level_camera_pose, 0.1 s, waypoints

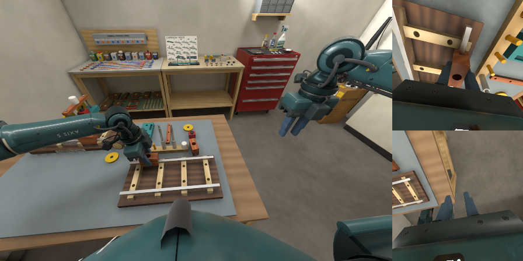R 286 274 295, 0 100 0, 100 0 8, 30. L -186 435 306, 18 98 2, -9 0 100, 30. Base. Camera 511, 0 67 74, 100 0 0
R572568324500600500600500508030 L453609327518598502491500600030 B500500500

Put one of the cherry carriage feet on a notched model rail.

R572569324500600500600500508030 L453610327518598502491500600020 B500499500
